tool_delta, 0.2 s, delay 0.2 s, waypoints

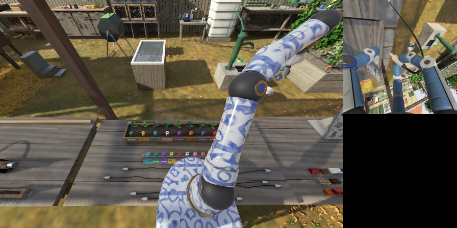R 559 314 553, 35 83 42, 22 -51 83, 35, tips 0 -52 146, 13 -1 144, -11 -1 143. Base. Head 0 51. Camera 826, 0 78 63, 100 0 0

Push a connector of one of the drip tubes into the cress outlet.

R500499500500500500484t500500500i480500490m519499490 B495500500 E500500
